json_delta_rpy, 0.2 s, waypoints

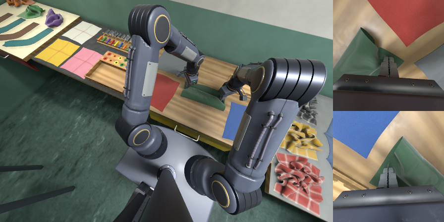R 518 -96 836, 0 0 -100, -77 64 0, 2. L 501 138 836, 0 0 -100, 69 72 0, 2. Base. Head 30 66. Camera 25 30 1464, 35 20 -92, 50 -87 0

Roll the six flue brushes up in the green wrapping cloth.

{"right": {"position": {"x": -4.3, "y": -0.2, "z": -0.3}, "rotation": {"roll": -0.1, "pitch": 0.0, "yaw": 0.0}, "grip": 0.03}, "left": {"position": {"x": -4.0, "y": 0.1, "z": -0.9}, "rotation": {"roll": 0.1, "pitch": 0.1, "yaw": 0.0}, "grip": 0.03}}
